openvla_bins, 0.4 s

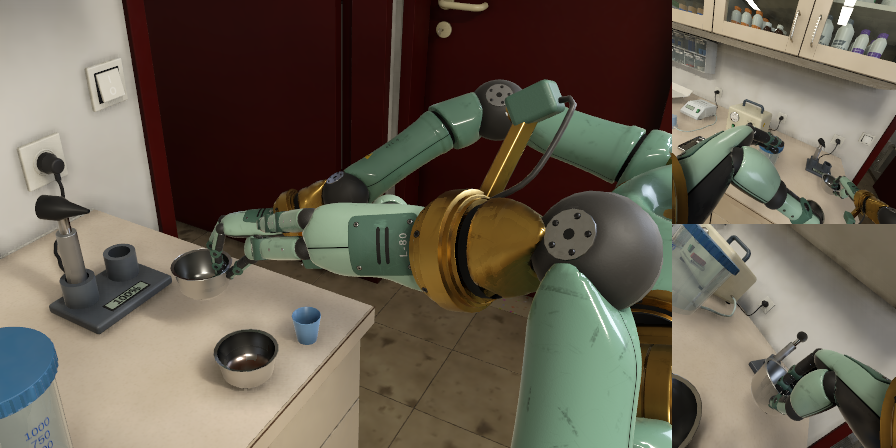R -147 60 867, -39 75 53, -90 -44 -5, 0, tips 12 32 104, 17 45 105, 4 44 105. L 1 2 461, -12 -4 99, 99 -8 12, 81, tips 13 10 103, 18 -89 104, 3 -89 105. Camera 591, 0 -87 -50

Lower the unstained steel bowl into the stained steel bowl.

170 156 79 128 127 130 1 128 128 128 128 128 128 128 128 128 128 128 128 128 128 128 255 128 128 128 128 128 128 128 128 128
